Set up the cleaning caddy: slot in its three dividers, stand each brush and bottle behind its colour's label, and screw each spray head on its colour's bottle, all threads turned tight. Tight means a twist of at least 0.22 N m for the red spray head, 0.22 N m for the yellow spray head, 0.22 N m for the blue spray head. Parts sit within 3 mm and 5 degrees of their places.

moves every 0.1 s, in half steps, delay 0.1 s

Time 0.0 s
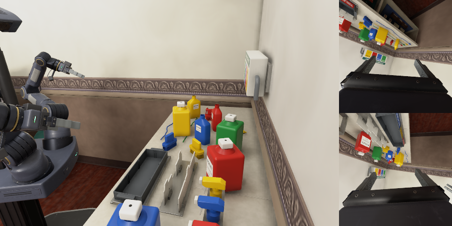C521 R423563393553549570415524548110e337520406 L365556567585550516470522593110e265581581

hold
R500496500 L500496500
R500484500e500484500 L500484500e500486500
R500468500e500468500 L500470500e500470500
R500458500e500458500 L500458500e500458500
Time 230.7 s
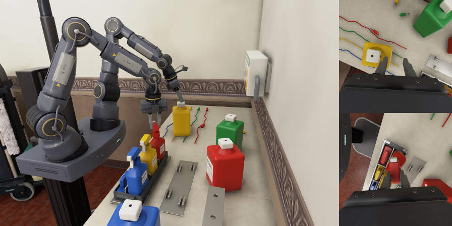C521 R482600464499600500599501514023e421496444 L515588530537593503509500400043e430490543

R497500499499618498500
R497500499500616500500e485514550
R497500499500614500500
R497500499500618500500
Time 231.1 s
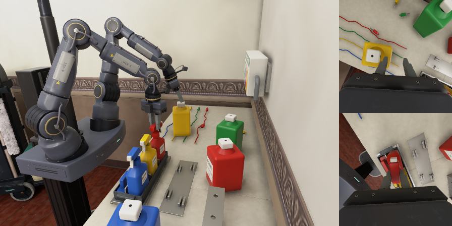C521 R482600463500600500575500433023e417498454 L515588530537593503509500400043e430490543

R497500499500618500500e488522554
R497500499498618501500
R496500500498616501500
R495500498500616500500e488530549
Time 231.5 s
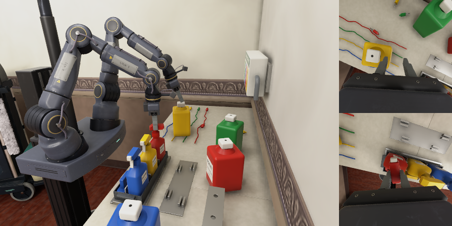C521 R482600464500600500507500400023e414502466 L515588530537593503509500400043e430490543

R495500498500616500500
R496500500501614502500
R497500499501618502500e496538546
R497500499501616502500
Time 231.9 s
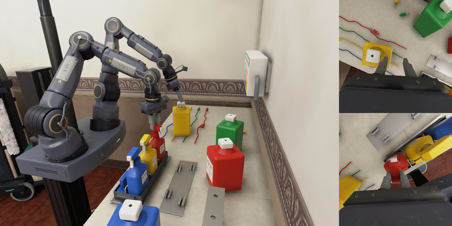C521 R482600464500600500421500439023e412508476 L515588530537593503509500400043e430490543

R496500500500616500500
R496500500500618500500e497540539
R497500497500616500500
R497500499500616500500e502544533
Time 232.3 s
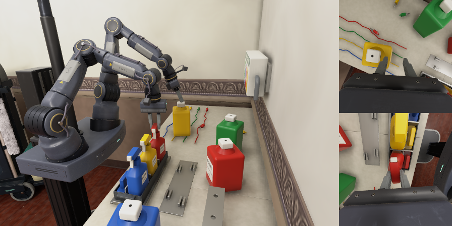C521 R482600464500600500402500521023e410517485 L515588530537593503509500400043e430490543

R497500499500614500500
R497500499500614500500e502542527
R499500498500610500500
R499500498500578500500
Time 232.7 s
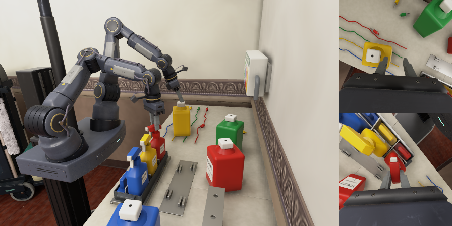C521 R482600464500600500444500583023e410526491 L515588530537593503509500400043e430490543

R497498499500550500500
R497498497500532500500e501514508
R497498497500520500500
hold
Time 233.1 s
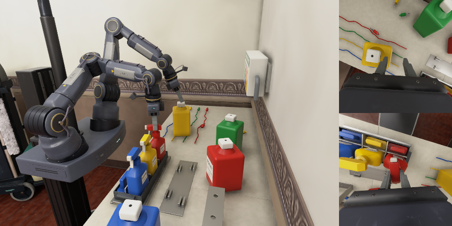C521 R482600464500600500496500600023e411530494 L515588530537593503509500400043e430490543

hold
R497500499500500500523
hold
hold
hold
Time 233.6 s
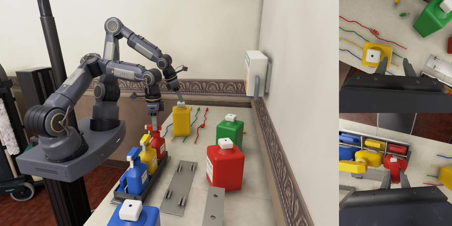C521 R482600464500600500499500600023e411530494 L515588530537593503509500400043e430490543

hold
hold
hold
R497488499
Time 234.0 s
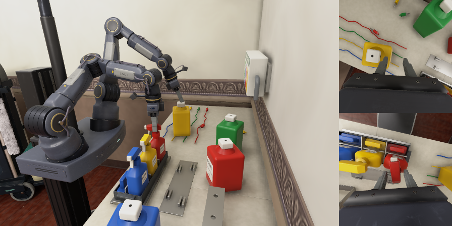C521 R482600464500600500499500600046e411530494 L515588530537593503509500400043e430490543

R497476499
R497466499499496498500
R499462498499486498500
R499470498500462500500
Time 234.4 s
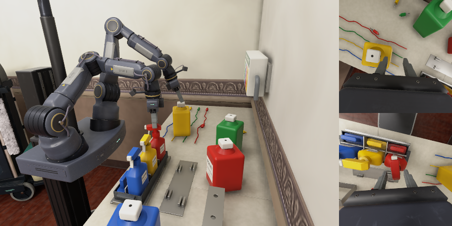C521 R482595464500600500497500600046e410528493 L515588530537593503509500400043e430490543

R497486497500434500500e499476485
R497494499500412500500e496472482
R497496499500396500500
R497496499500388500500e498460471
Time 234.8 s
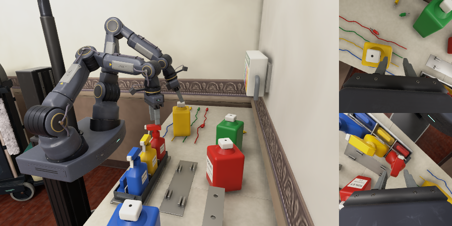C521 R482592464500600500446500584046e409522490 L515588530537593503509500400043e430490543

R497496499502388499500
R497496499502386499500e498462467
R497498499499386498500
R497498499499386498500
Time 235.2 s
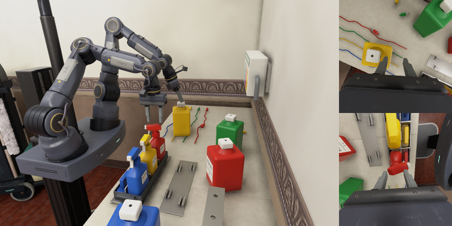C521 R482592464500600501401500515046e409514483 L515588530537593503509500400043e430490542

R497496499500388500500e504464458
R497496499500390500500
R497498499500388500500
R497498499502388499500e509472456
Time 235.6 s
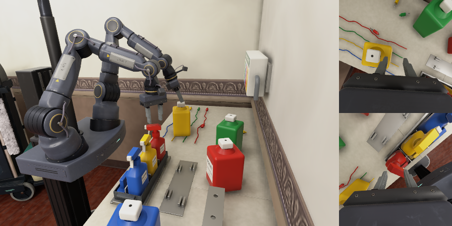C521 R482591464500600500423500436046e409506473 L515588530537593503509500400043e430490543

R497498499502386499500
R497498499500388500500
R497498499500386500500e513478455
R497498499500388500500
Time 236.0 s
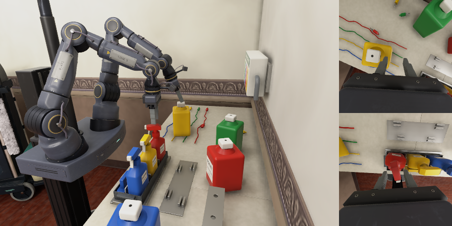C521 R482591464499600501498501400046e411499463 L515588530537593503509500400043e430490543

R497498499500388500500
R497498497499388498500e512486457
R497500497501388497500
R497500499500386500500
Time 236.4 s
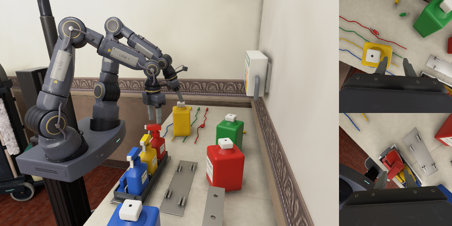C521 R482591464499600500565500424046e414496453 L515588530537593503509500400043e430490542

R499500498500386500500e517496460
R497500499500386500500
R496500500500388500500
R497500499500388500500e515496465
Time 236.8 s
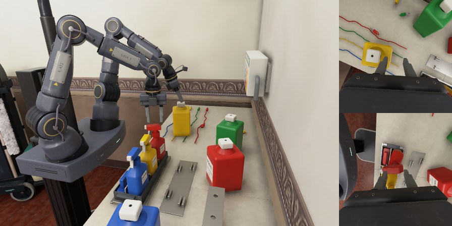C521 R482591464499600500600501500046e417494444 L515588530537593503509500400043e430490543

R499500498500388500500
R497500499500386500500
R497502499502390499500e514502467
R497502499502396499500
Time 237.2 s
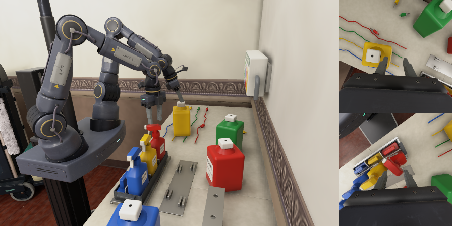C521 R482592464500600499566501575046e421494436 L515588530537593503509500400043e430490543

R497502499500408500500
R497512497500436500500
R497528499500466500500
R497534499500486500500
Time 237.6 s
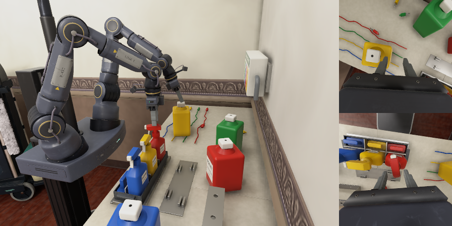C521 R482594464500600500503500600046e424495430 L515588530537593503509500400043e430490543

R497532499500496500460
R497520499500500500460
R497508499500502500460
hold
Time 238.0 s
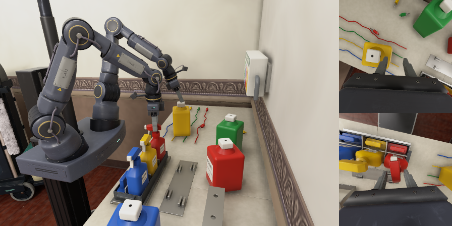C521 R482600464500600499500501600046e427496431 L515588530537593503509500400043e430490543

hold
R497498499501500497463
hold
R497498499500500500500
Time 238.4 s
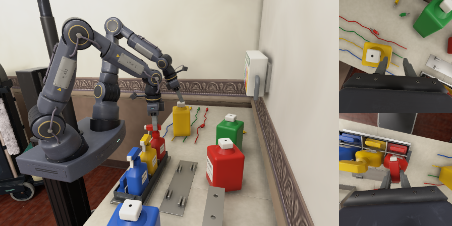C521 R482600464500600500500500600023e427496431 L515588530537593503509500400043e430490543

hold
hold
R497498499500516500500
R497498499500536500500e494498517
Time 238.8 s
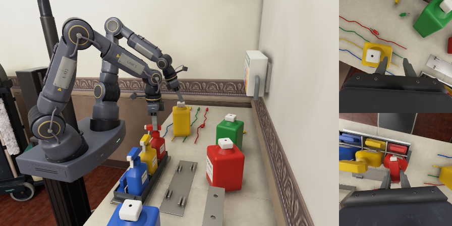C521 R482600464500600499501501600023e427496431 L515588530537593503509500400043e430490543

R497498499500558500500
R497498499499574498500
R497500499499590498500
R499500498500604500500e485500540
